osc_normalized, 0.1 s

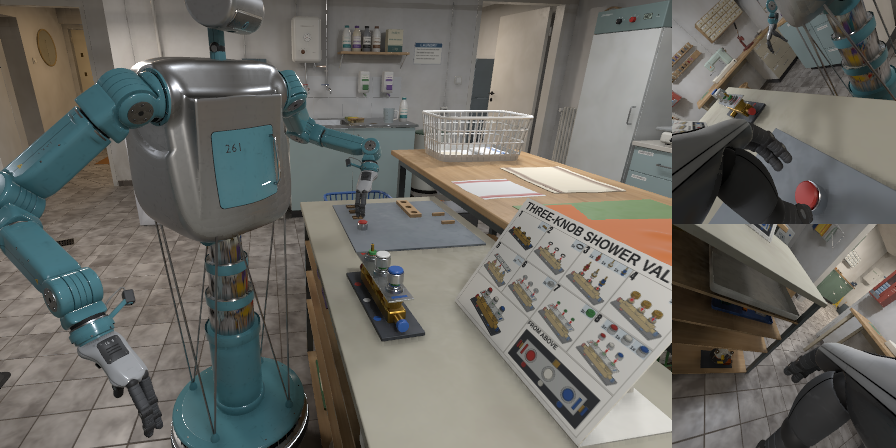R 330 -461 798, 0 0 -100, 100 0 0, 96, tips 15 -12 123, 21 106 124, 4 106 125. L 193 445 877, 0 0 -100, -44 90 0, 52, tips 15 -13 124, 24 -80 125, 6 -81 125. Base. Camera 915 -680 1337, -56 75 -36, 80 60 1

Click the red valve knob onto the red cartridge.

[0.000, 0.000, 0.000, 0.000, 0.000, 0.000, -1.00, 0.000, 0.000, 0.000, 0.000, 0.000, 0.000, 0.000, 0.000, 0.000, -0.001, 0.001, -0.005, 0.000, 0.000, 0.000, -0.08, 0.000, 0.000, 0.000, 0.000, 0.000, 0.000, 0.000, 0.000, 0.000, 0.000, 0.000, 0.000]
